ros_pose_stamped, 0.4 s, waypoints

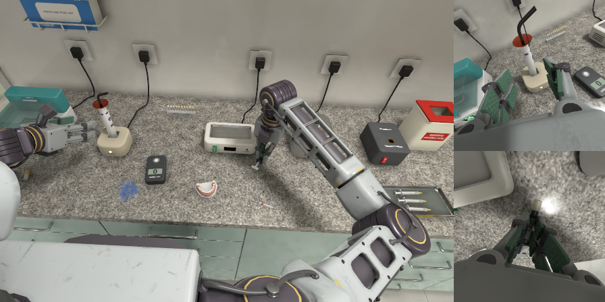R 565 -322 89, 0 1 -100, -49 -87 0, 11. L 535 234 194, 82 -19 -54, -22 -98 1, 60. Camera 11 -194 743, 65 -1 -76, 4 -100 4
right_pose: {position: {x: 0.5650, y: -0.3224, z: 0.0892}, orientation: {x: -0.967, y: 0.254, z: 0.003, w: 0.003}}
right_gripper: {position: 0.0113}
left_pose: {position: {x: 0.5353, y: 0.2344, z: 0.1942}, orientation: {x: 0.871, y: -0.094, z: 0.478, w: 0.056}}
left_gripper: {position: 0.0600}

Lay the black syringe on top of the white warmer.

right_pose: {position: {x: 0.6165, y: -0.2772, z: 0.0986}, orientation: {x: -0.884, y: 0.468, z: 0.005, w: 0.001}}
right_gripper: {position: 0.0000}
left_pose: {position: {x: 0.5354, y: 0.2346, z: 0.1941}, orientation: {x: 0.871, y: -0.095, z: 0.479, w: 0.057}}
